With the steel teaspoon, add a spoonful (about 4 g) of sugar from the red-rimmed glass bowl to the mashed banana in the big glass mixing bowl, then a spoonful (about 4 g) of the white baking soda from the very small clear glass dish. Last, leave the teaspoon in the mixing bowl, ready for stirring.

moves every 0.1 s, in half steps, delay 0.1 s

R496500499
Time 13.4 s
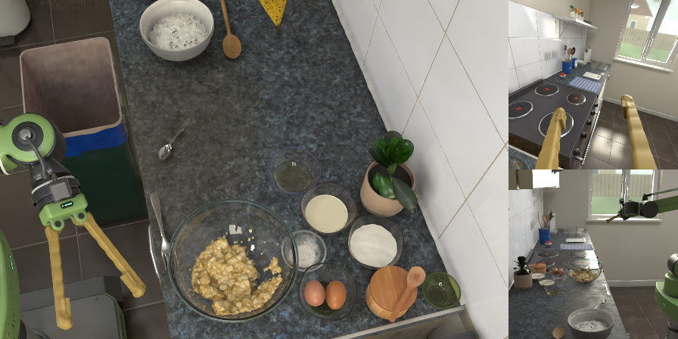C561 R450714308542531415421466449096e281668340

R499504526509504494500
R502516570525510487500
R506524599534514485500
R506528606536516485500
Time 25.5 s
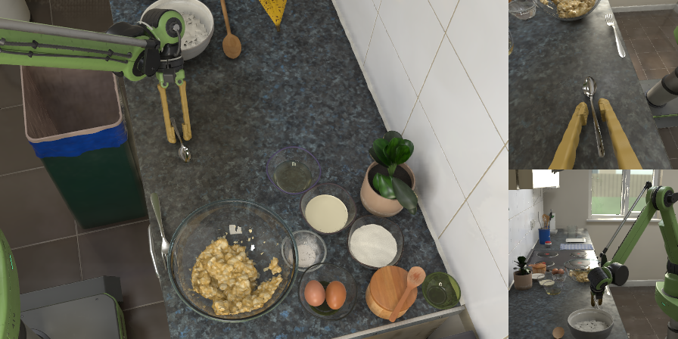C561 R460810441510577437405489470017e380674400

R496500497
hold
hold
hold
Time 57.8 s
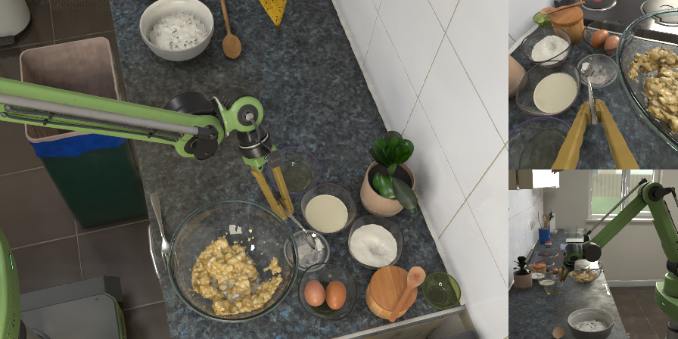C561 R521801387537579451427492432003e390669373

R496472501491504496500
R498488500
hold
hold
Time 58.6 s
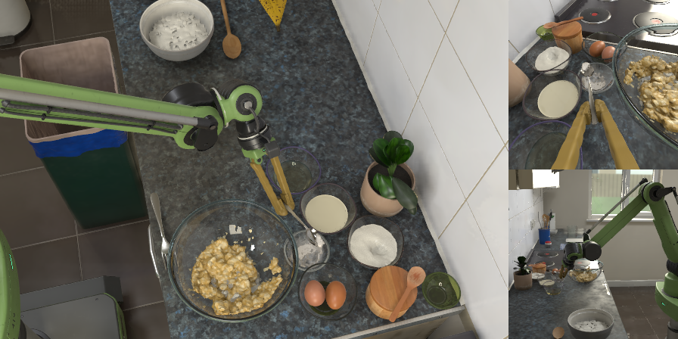C561 R521796387537575446425490435003e389669374

R505416497507512497500
R503408496509512498500
R505424497508510500500
R497448495508510502500
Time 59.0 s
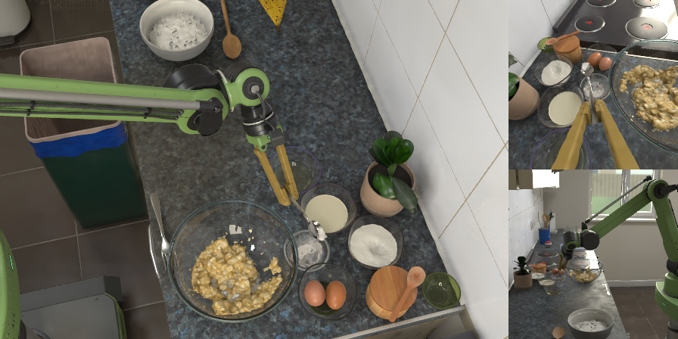C561 R522781387534578447420494440003e383666371

R486472491508510502500
R463484484510508502500
R439486477511508504500
R420486473514508509500
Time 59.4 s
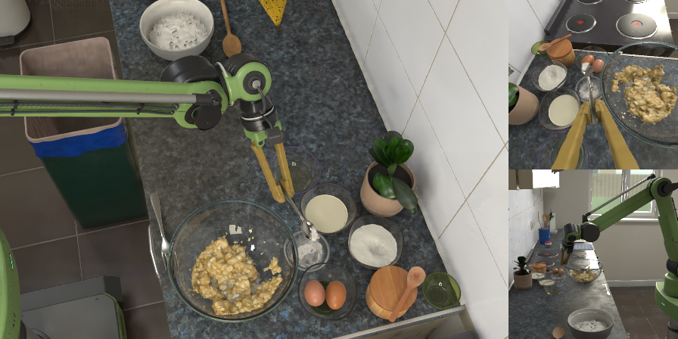C561 R517776384529582451416496445003e378663367

R416486474516508512500
R420484473516508512500
R430484475518508512500
R445488478520508512500
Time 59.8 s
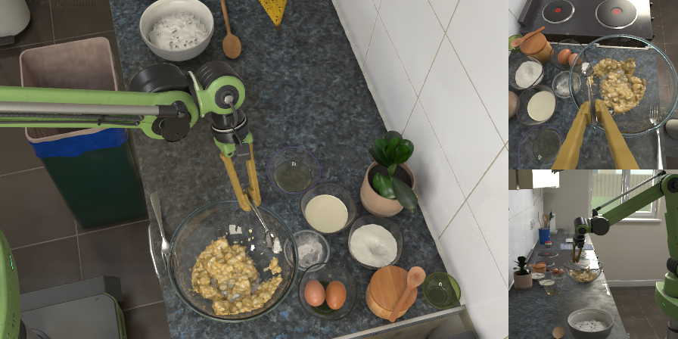C561 R500773378520589460414496450003e364658360

R457494479524508513500
R464500478528508514500
R466506477532508515500
R472510478534506515500
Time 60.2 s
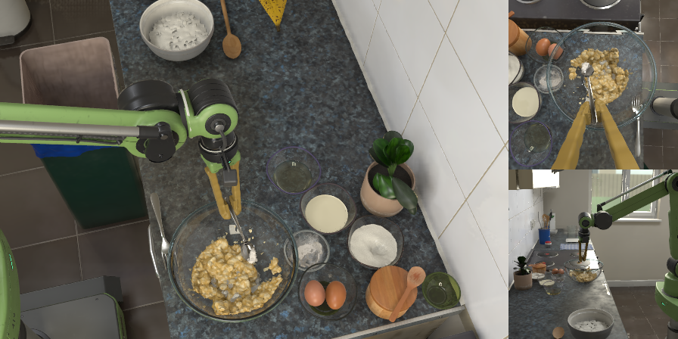C561 R491773374508597477411497454003e356656355

R480510477534506515500
R490506478532504515500
R498500481532502513500
R502498482532504513500
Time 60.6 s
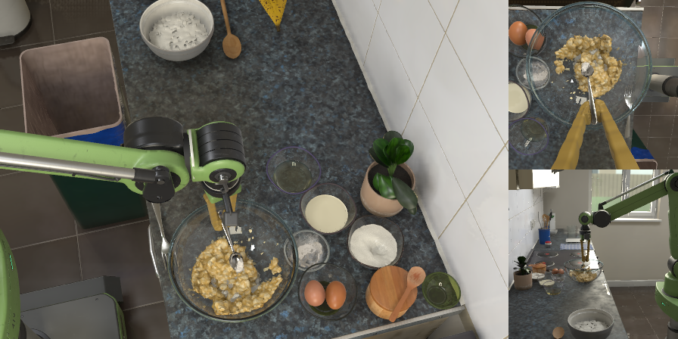C561 R488775369497600502410498457003e356656352

R506496481532504513500
R508498479532504513500
R506496479534504513500
R507496477534504513500
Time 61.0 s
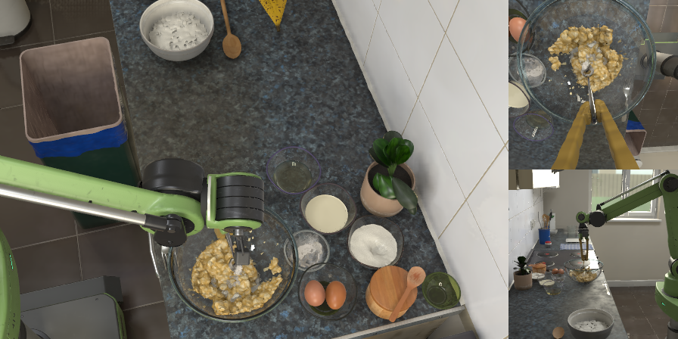C561 R489775365488595527409500459003e363657349

R509496475534504513500
R509496475534504513500
R506494479530504511500
R501486496506500501500
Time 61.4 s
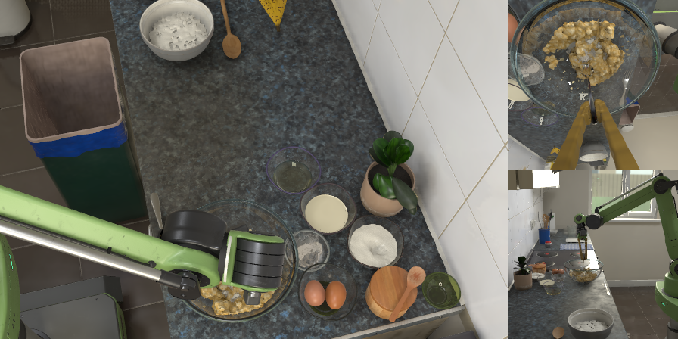C561 R492774360481584551407501463003e373660344

R495476515479496494500
R492474529466494489500
R498476528466494487500
R502478527470496488500
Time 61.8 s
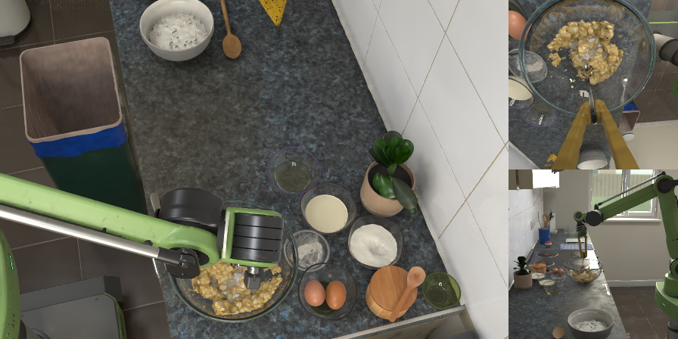C561 R491770363483591538408500460003e370659346

R506480528470496488500
R511484527472496486500
R513486527472494486500
R519488526472494488500
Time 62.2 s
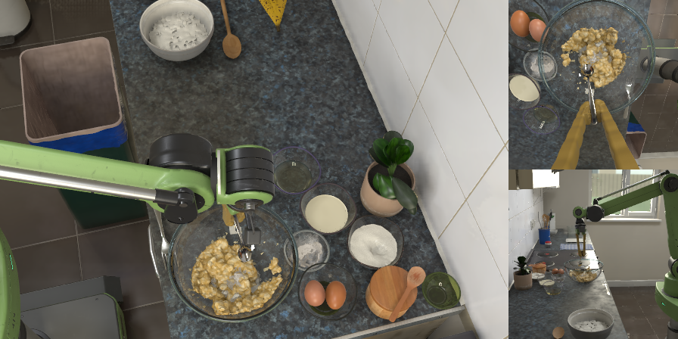C561 R493767370491598517410499457003e362657350

R533488529474494488500
R557490532475492491500
R574490536475490491500
R580494537478490487500
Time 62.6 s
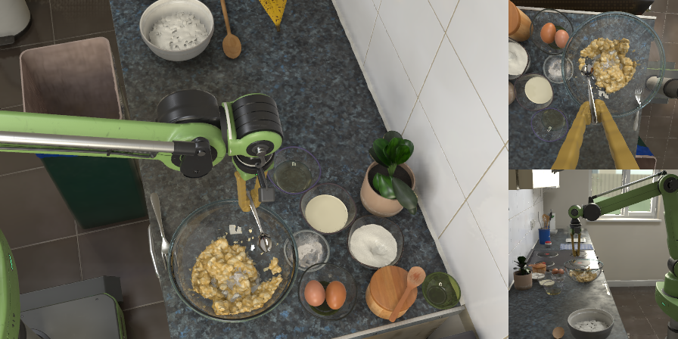C561 R503765376498600496412496452003e365658354

R570502535483492484500
R555524530490498481500
R546550526494502478500
R534568522499504475500
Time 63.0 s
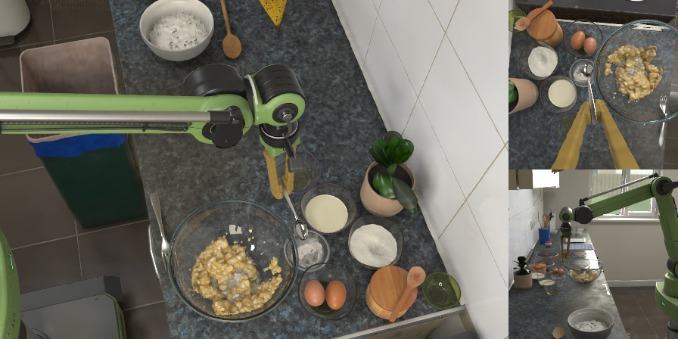C561 R518769384509598484414500449003e376662359

R523574517501506476500
R512566513503508478500
R504550509506510479500
R499540506508512479500
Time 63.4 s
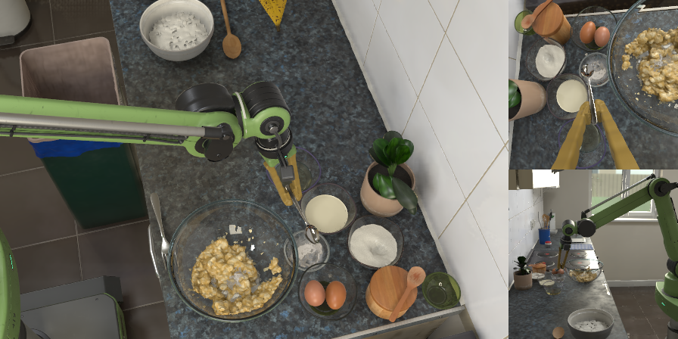C561 R523784387526595484413515453003e380663362

R499536504510514480500
R503532505515518479500
R504526503517520479500
R504520501519522479500
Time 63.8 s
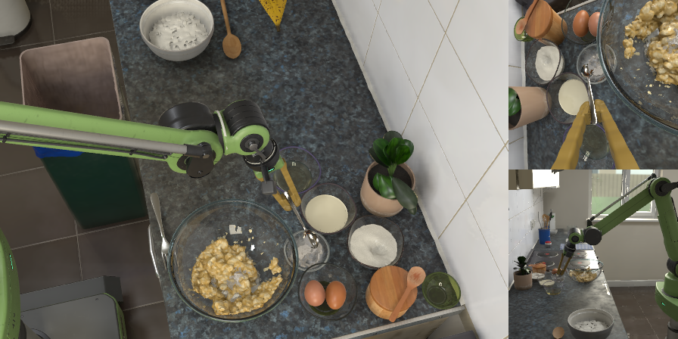C561 R524792388539591489412533466003e379663361

R504514499520520482500
R500504498513512488500
R498498500505504495500
hold
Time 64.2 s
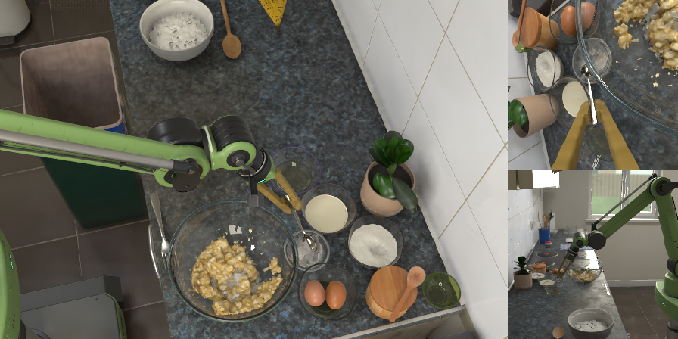C561 R525795388548587493413546481003e378662361

hold
R500500500508510491500
R504504501517522485500
R504504501520524484500
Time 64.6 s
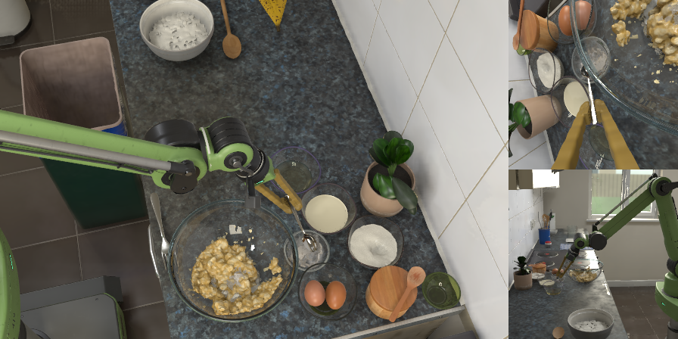C561 R525796389551586495415550488003e377662361

R506500501519524488500
R506496499517526489500
R504494499516526493500
R498492498513526497500
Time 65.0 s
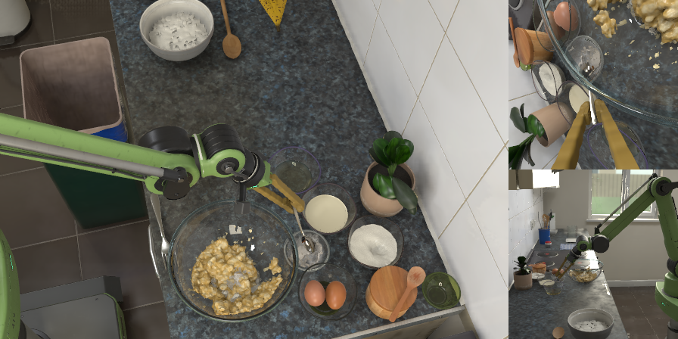C561 R527796389558581495420558511003e377662361

R491492496509524498500
R491496492502524498500
R492500490498520502500
R491504492491506506500
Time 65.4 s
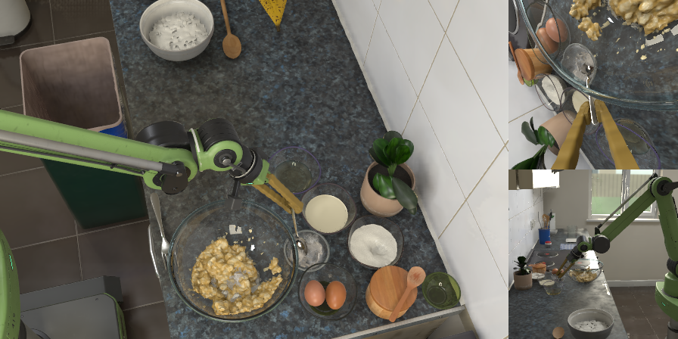C561 R526796388558581488424559528003e377662361

R487508493485494511500
R487510493482484517500
R489508496481478521500
R490506498481478523500
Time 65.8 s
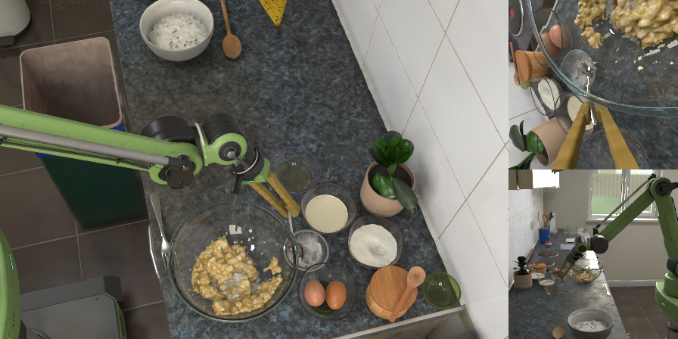C561 R524798386551584482417554516003e378663363

R490504498479478522500
R490502498479480522500
R490502498479482522500
R492502498479482524500
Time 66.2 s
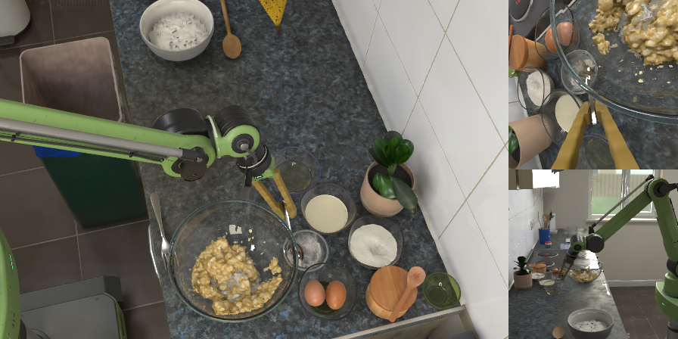C561 R522799386540589476408540495003e382664364

R492502500478484526500
R494502501478486526500
R494504501478486526500
R494504499480486526500
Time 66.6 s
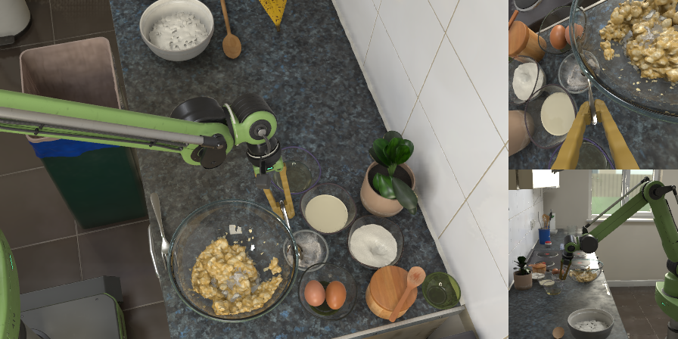C561 R521800386526590466404519479003e388667367

R495502497480488526500
R494500499482486525500
R492500498486486526500
R492498498490486527500
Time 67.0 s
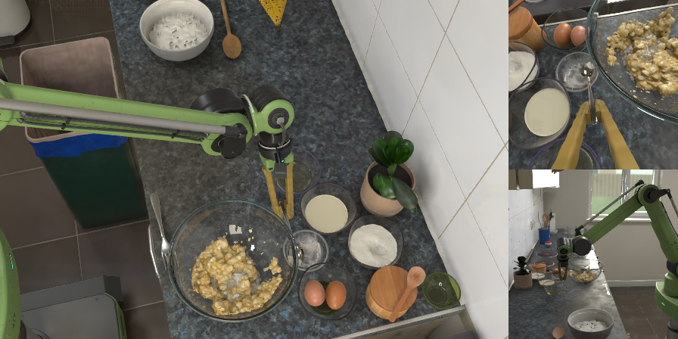C561 R520801386512589455405497468003e395671371

R494498499490484527500
R494496499492484527500
R493494496492484527500
R495492495494484529500
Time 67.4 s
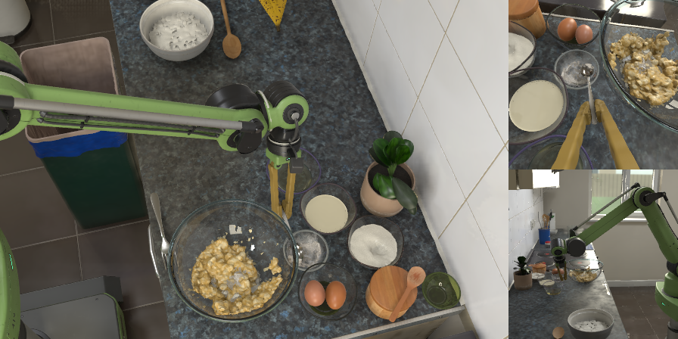C561 R519801385499587451413475458003e401675374

R495490497496484530500
R495490497498484530500
R495488495500484531500
R497486495504484531500
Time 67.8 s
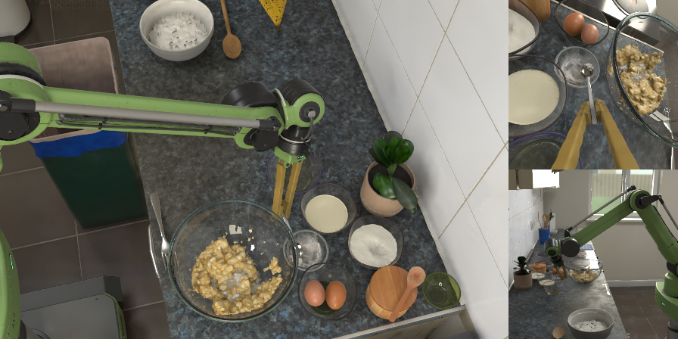C561 R518799385486584447426456449003e406679375

R499486496506484530500
R499490496504490519500
hold
hold
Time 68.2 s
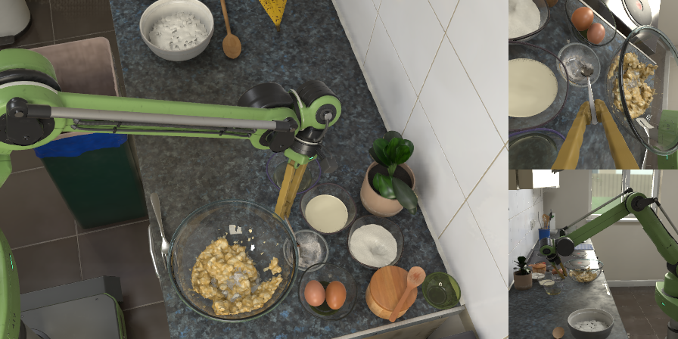C561 R518797384476582449440446441003e411682375

hold
hold
hold
hold
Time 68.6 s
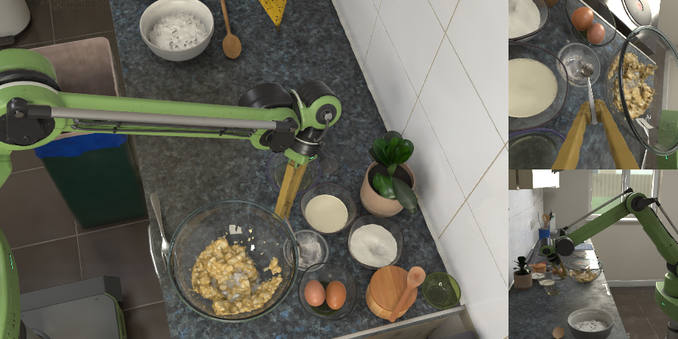C561 R518797384476582448440446441003e411683375

R499494496515500505500
R500494492526500512500
R502498488514492511500
R504504493494480509500
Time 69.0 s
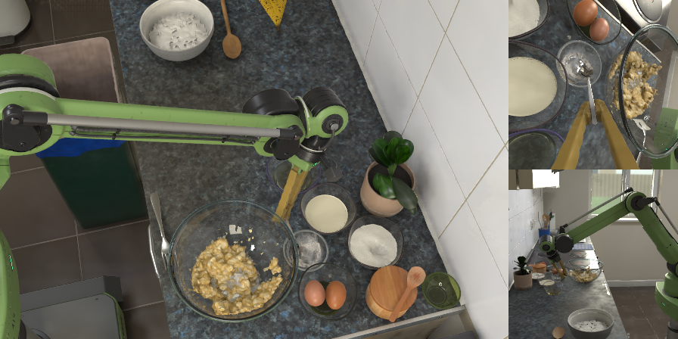C561 R518797382472586458443449435003e411682373

R503508495484472509500
R502508492482470508500
R499508494482470508500
R498506498481470510500
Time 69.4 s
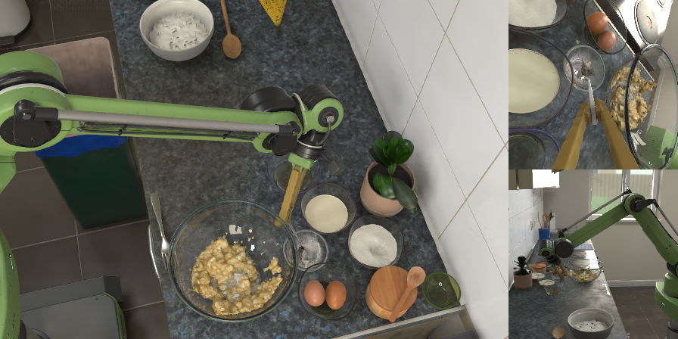C561 R519799381477579443460439432003e413684376

R498504498481470510500
R498504500483472511500
R500502502487476512500
R505498505494480509500
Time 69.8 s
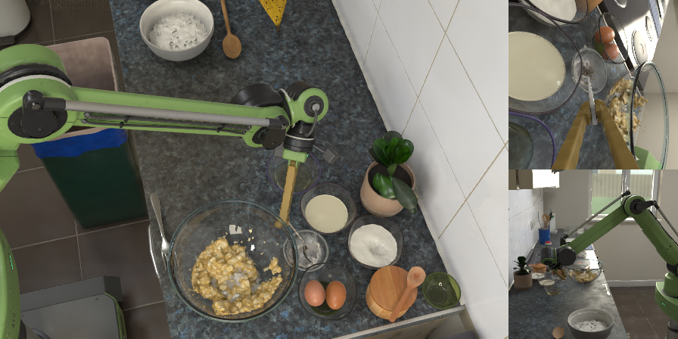C561 R519800381485568429480427435003e413686380

R506496511506490501500
R505494513513502495500
R503498513517510485500
R499502512518514475500
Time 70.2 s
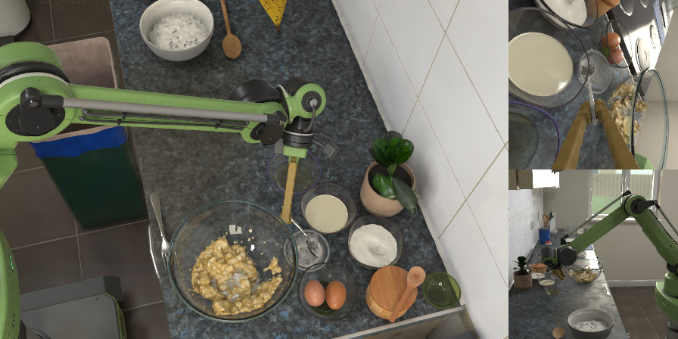C561 R521799383488571431482430431003e412686381

R498500510518516471500
R500498508518516471500
R501498506516514471500
R499498506515514468500
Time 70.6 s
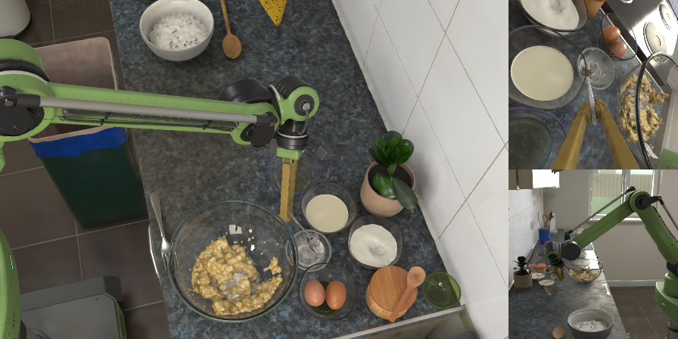C561 R521800385497581442460446426003e407680378

R497500505515512468500
R497502504513512468500
R497504504513512466500
R499506506513510466500
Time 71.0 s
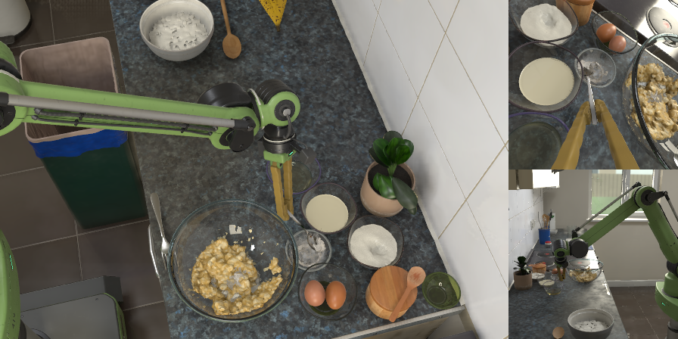C561 R521801386512586450442465426003e399674374

R499506506511508468500
R499504504507508469500
R499496504501508474500
R498484502499510477500
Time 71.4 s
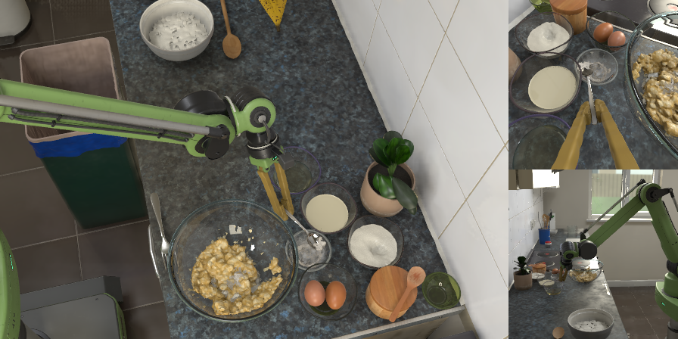C561 R521803387530584454431485429003e392670372

R498470500494510480500
R498462498493510484500
R498474500494506491500
R498490500
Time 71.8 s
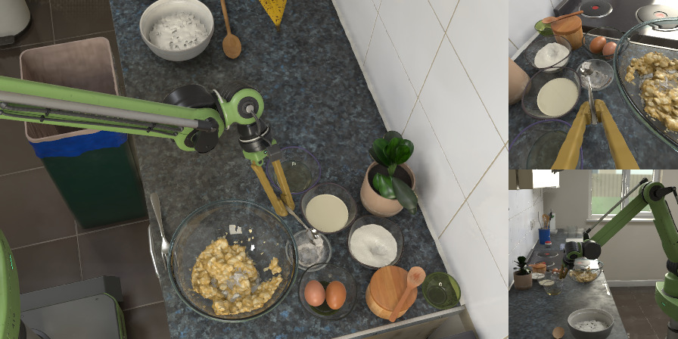C561 R521797387537578449425492434003e389669373

hold
hold
hold
hold
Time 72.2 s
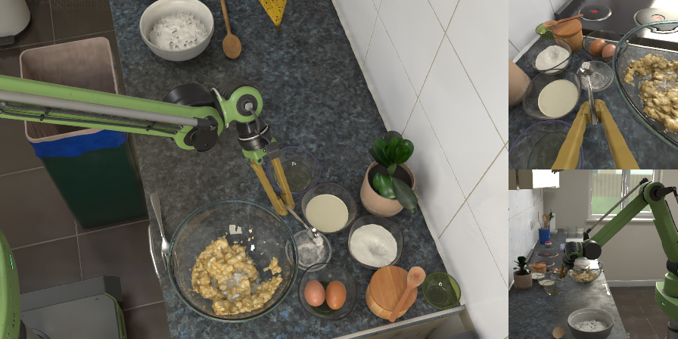C561 R521796387537577448425492434003e389669373

R502456498504506501500
R505414497506512499500
R503406495508514500500
R503424495508512500500
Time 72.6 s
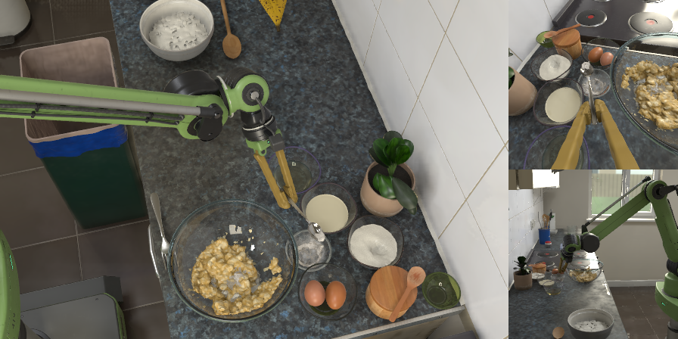C561 R522785387534579449421494439003e385667371

R497450493508510502500
R484472490508510502500
R461484484509510504500
R437486479513508507500
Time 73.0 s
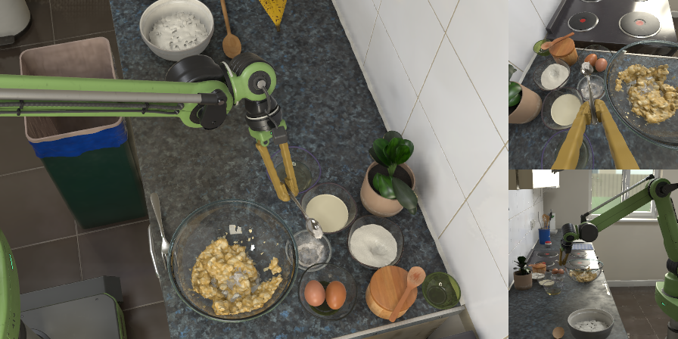C561 R520776385528583451417496445003e380664368

R420484473515508507500
R416486472514508509500
R422486473516508512500
R432484475518508512500
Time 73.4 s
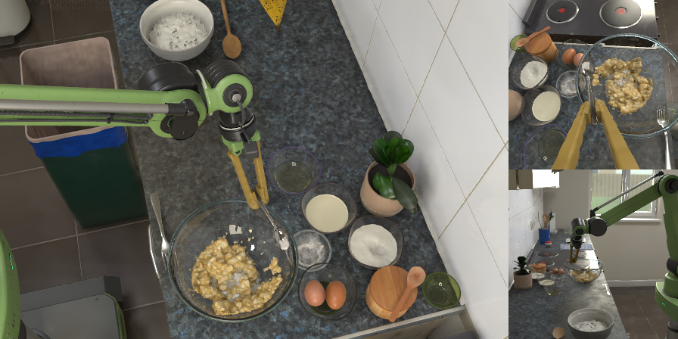C561 R504774380521589459414497449003e367659361

R445486478520508512500
R456494478524508513500
R464502478528506514500
R466506477532506515500
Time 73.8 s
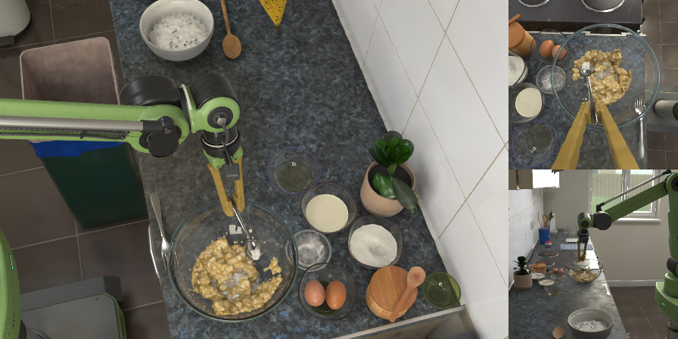C561 R492772375510596474411497454003e357656355

R472508478534506515500
R480508477534506515500
R490506479532506515500
R498502481532504515500
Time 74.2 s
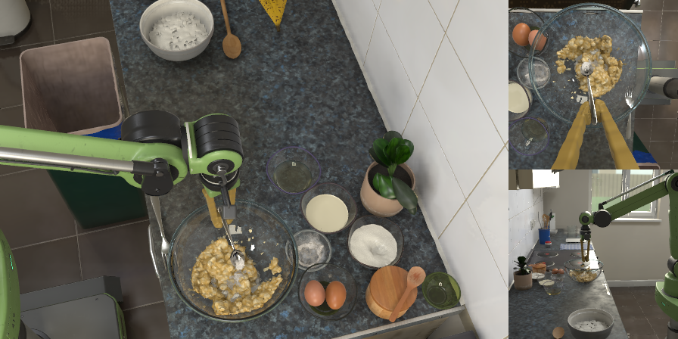C561 R487774370498600499410498457003e355656352

R504498482532502515500
R506496481532502513500
R508498479532504513500
R509496477534504513500
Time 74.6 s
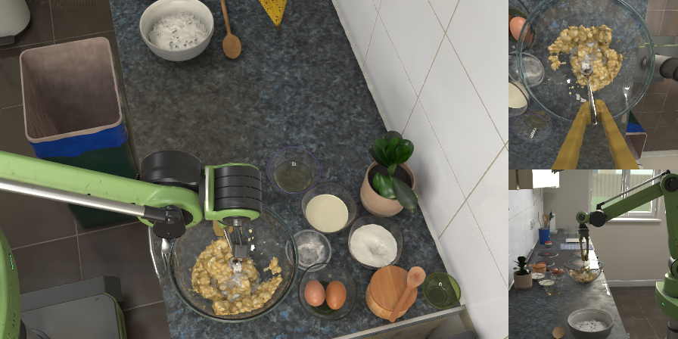C561 R489775366488596524409499459003e361657350

R509496477534504513500
R507496477534506511500
R507496475534506511500
R507496475532504511500
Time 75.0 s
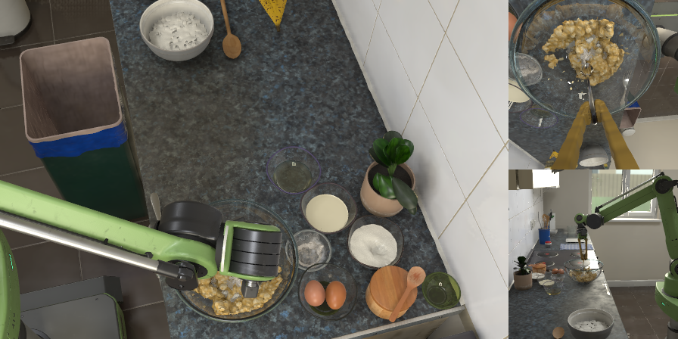C561 R491774362482585549407501463003e372660345

R503496484521500508500
R499496496507500504500
hold
hold
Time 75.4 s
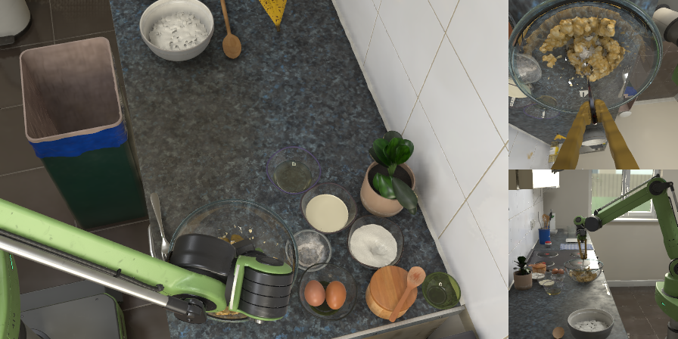C561 R492774359478577559407501464003e379662341

R485506521487496495500
R474516546473492490500
R470518555468490487500
R476520548470492488500
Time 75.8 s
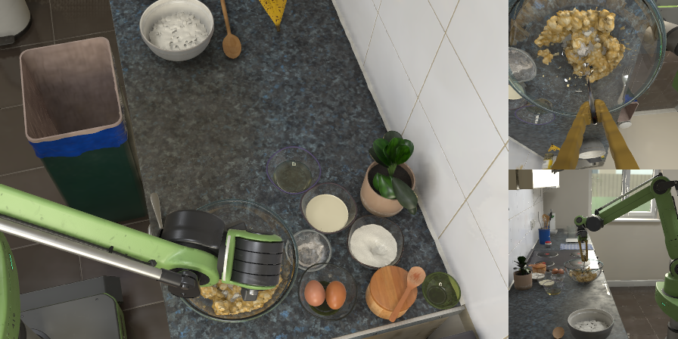C561 R489777365480585548408500460003e374661344

R479520543474494488500
R480520539476498489500
R483522533476500489500
R483522531477500491500
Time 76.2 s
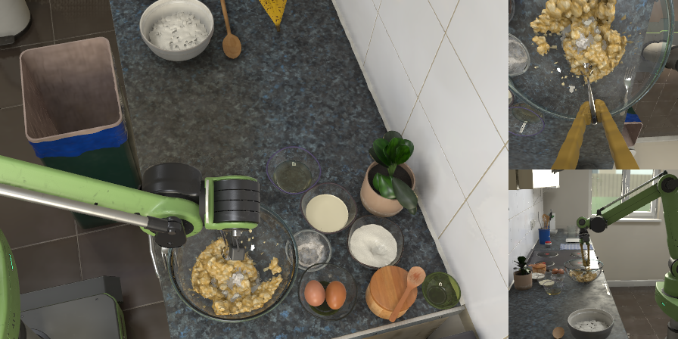C561 R485782374486595529410499457003e366658350

R486522528479500492500
R489520522483500492512
R493512513489502494500
R497504504
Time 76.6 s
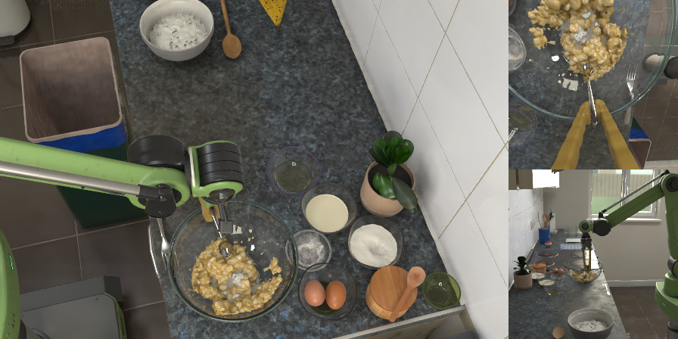C561 R482787380492599514410498457003e362657353

hold
hold
hold
hold
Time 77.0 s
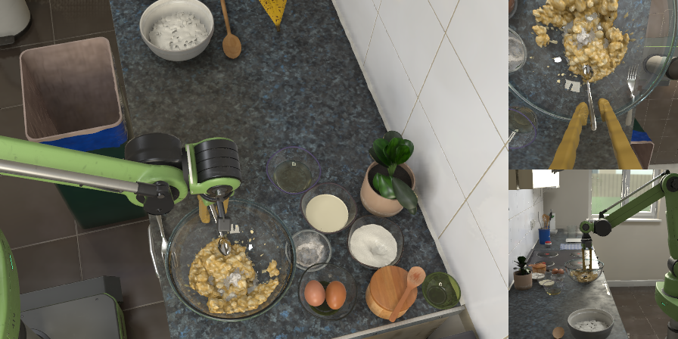C561 R482787380493599513409499458018e361657353

hold
hold
R498474498
R502450492502498500503
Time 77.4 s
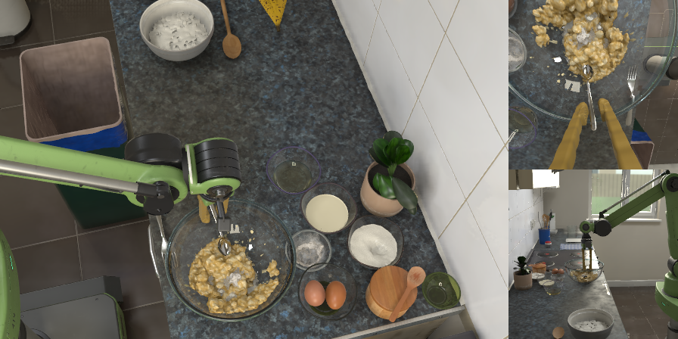C561 R482787380493599514409499458018e361657353

R502444492
R501452494500500500509
R498460498498500500500
R496462499496500497508
